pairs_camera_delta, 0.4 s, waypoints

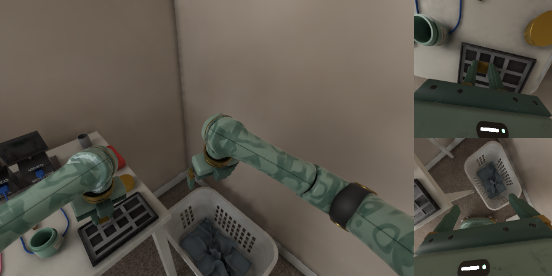R 9 116 571, -12 59 80, 91 -26 33, 110. L -280 211 528, -25 73 63, 72 -29 62, 25. Base. Camera 541, 0 -78 -62

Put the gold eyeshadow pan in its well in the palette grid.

R: position x=+0 y=+0 z=+0 | L: position x=-9 y=+5 z=+13 rotation rx=+0.0 ry=+0.4 rz=+0.3 grip=-25
